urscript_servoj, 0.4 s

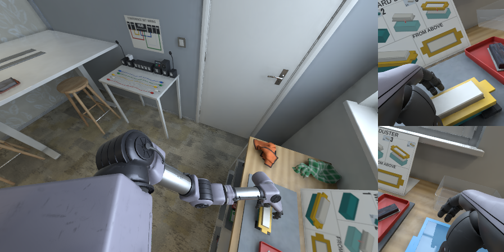R joints -23 3 131 -4 -65 45, 376 -280 159, 23 32 -92, 82 -57 1, 68, tips 15 5 124, 24 88 125, 5 88 125, -11 41 66, -27 38 60. L joints 28 -10 59 24 -62 -30, 590 71 47, -14 -24 -96, -85 53 -1, 71, tips 15 -4 124, 24 -90 125, 5 -90 125, -12 -41 59, -28 -39 53. Torso joints 524. Base. Camera 170 74 870, 8 61 -79, 99 -13 0
servoj([-0.4015, 0.0492, 2.2813, -0.0779, -1.1321, 0.7877]) # right
rq_move(75) # right
set_thumb([0.015, 0.005, 0.124]) # right
set_index([0.024, 0.088, 0.125]) # right
set_middle([0.005, 0.088, 0.125]) # right
set_ring([-0.011, 0.041, 0.066]) # right
set_little([-0.027, 0.038, 0.060]) # right
servoj([0.4946, -0.1716, 1.0378, 0.4171, -1.0906, -0.5272]) # left
rq_move(66) # left
set_thumb([0.015, -0.004, 0.124]) # left
set_index([0.024, -0.090, 0.125]) # left
set_middle([0.005, -0.090, 0.125]) # left
set_ring([-0.012, -0.041, 0.059]) # left
set_little([-0.028, -0.039, 0.053]) # left
set_torso([0.524])
set_base([0.000, 0.000, 0.0000])

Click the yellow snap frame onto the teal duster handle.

rq_move(76) # right
set_thumb([0.015, 0.006, 0.124]) # right
set_middle([0.005, 0.087, 0.125]) # right
set_little([-0.027, 0.038, 0.059]) # right
servoj([0.4844, -0.1735, 1.0795, 0.4170, -1.1202, -0.5134]) # left
rq_move(77) # left
set_thumb([0.015, -0.006, 0.124]) # left
set_index([0.024, -0.087, 0.125]) # left
set_middle([0.005, -0.088, 0.125]) # left
set_ring([-0.012, -0.040, 0.065]) # left
set_little([-0.027, -0.038, 0.060]) # left
set_base([0.000, 0.000, -0.0001])
